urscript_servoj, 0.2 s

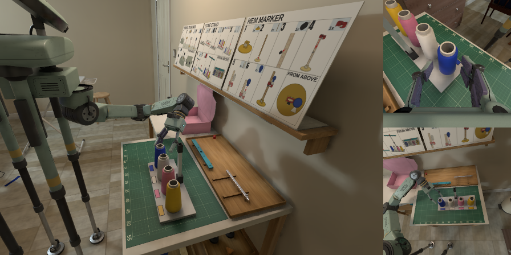R joints -46 71 71 109 55 96 65, 567 -167 102, -53 -54 -65, -71 70 0, 62. Torso joints 618. Base. Camera 442 -892 549, 29 85 -43, 95 -31 4
servoj([-0.8112, 1.2335, 1.2437, 1.9077, 0.9626, 1.6841, 1.1276])
rq_move(123)
set_torso([0.618])
set_base([0.000, 0.000, 0.0000])

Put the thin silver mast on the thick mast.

servoj([-0.7630, 1.3258, 1.2152, 1.8224, 0.9994, 1.7021, 1.1141])
set_base([0.000, 0.000, -0.0001])
